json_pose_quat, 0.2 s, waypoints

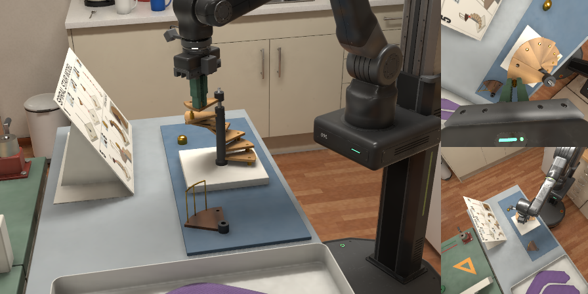R 641 -8 1084, 0 0 -100, -96 -29 0, 10. Base. Camera 1287 1057 1572, -49 -75 -44, -83 56 -3
{"arm": {"position": [0.641, -0.008, 1.084], "rotation": [0.001, -0.803, 0.597, 0.001], "gripper": 0.010}, "base": [0.000, 0.000, 0.000]}

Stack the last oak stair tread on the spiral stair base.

{"arm": {"position": [0.642, -0.008, 1.066], "gripper": 0.000}}
